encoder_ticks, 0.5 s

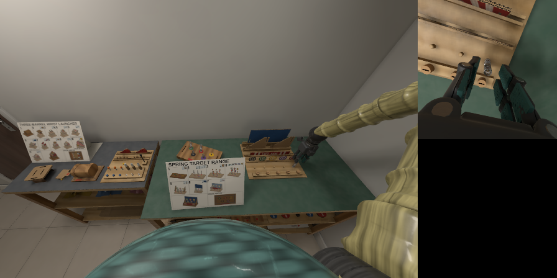R joints 125 46 -6 91 -41 -30 -4, 645 -656 904, 0 0 -100, -5 -100 0, 37. Torso joints 814. Base. Camera 131 -7 1665, 70 -5 -71, -8 -100 0
3470,2576,1982,3083,1581,1705,2007,37,814,0,0,2048

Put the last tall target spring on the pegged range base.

3416,2578,2005,3061,1586,1728,2002,37,814,0,0,2048
